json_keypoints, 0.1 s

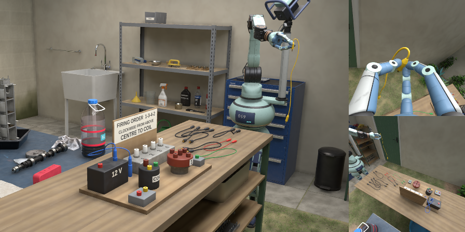R 498 359 1405, 48 84 -24, 86 -50 -2, 6, tips 0 -21 146, 5 2 146, -5 2 146. Base. Camera 2637 839 1491, -85 -47 -24, -49 87 3
{"arm": {"points": [440.0, 258.2, 1433.7, 486.9, 365.7, 1405.3, 509.2, 352.8, 1404.8], "thumb": [0.0, -21.4, 146.1], "index": [5.1, 2.2, 146.2], "middle": [-5.5, 1.8, 146.4]}, "base": [0.0, 0.0, 0.000]}

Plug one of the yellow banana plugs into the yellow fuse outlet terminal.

{"arm": {"points": [440.2, 257.7, 1432.7, 484.9, 366.5, 1404.4, 511.5, 351.0, 1403.7], "thumb": [0.0, -7.8, 140.5], "index": [-14.1, -7.9, 133.0], "middle": [13.8, -8.3, 133.1]}}
